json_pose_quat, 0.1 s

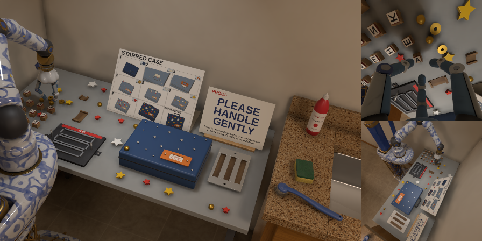R 537 150 83, -1 0 -100, 49 -87 0, 38, tips 0 -27 147, 23 14 147, -23 14 146. Base. Camera -786 -723 1215, 76 15 -63, 26 -96 9
{"arm": {"position": [0.537, 0.150, 0.083], "rotation": [0.000, 0.967, 0.256, -0.006], "gripper": 0.038, "thumb": [0.000, -0.027, 0.147], "index": [0.023, 0.014, 0.147], "middle": [-0.023, 0.014, 0.146]}, "base": [0.000, 0.000, 0.000]}

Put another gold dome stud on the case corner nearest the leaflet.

{"arm": {"position": [0.563, 0.199, 0.066], "rotation": [-0.003, 0.966, 0.258, -0.002], "gripper": 0.039, "index": [0.024, 0.014, 0.147]}}
